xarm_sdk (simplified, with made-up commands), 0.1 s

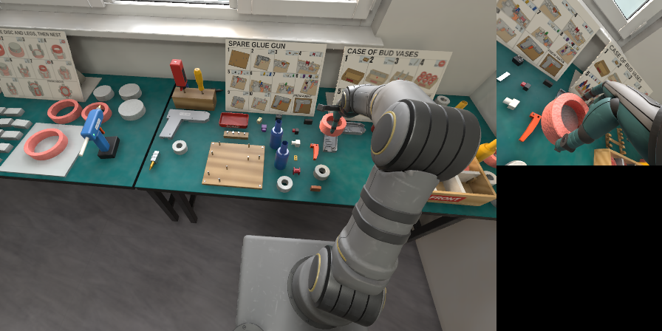R 571 -91 206, 0 1 -100, 96 -28 0, 51, tips 12 -4 104, 12 82 105, 5 37 54. Base. Head 4 57. Camera 9 164 771, 54 4 -84, 7 -100 0
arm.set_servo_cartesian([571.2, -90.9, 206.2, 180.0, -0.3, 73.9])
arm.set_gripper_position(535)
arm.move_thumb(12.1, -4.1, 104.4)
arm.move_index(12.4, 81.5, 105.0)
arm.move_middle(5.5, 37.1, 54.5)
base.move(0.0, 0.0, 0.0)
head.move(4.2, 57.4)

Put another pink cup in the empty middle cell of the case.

arm.set_servo_cartesian([555.5, -165.4, 206.0, 179.9, -0.1, 69.3])
arm.set_gripper_position(378)
arm.move_thumb(12.1, 4.5, 105.6)
arm.move_index(12.8, 73.0, 106.6)
arm.move_middle(5.4, 37.1, 54.4)
base.move(0.0, -0.1, 0.0)
